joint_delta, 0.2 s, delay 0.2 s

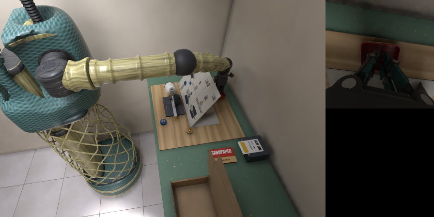R joints 92 13 46 55 -60 -57 -129, 951 -128 51, 0 0 -100, -33 -95 0, 14. Torso joints 838. Base. Camera 319 -926 1014, 16 63 -76, 95 -32 -6

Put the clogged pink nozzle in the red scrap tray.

R496499499496501502497514
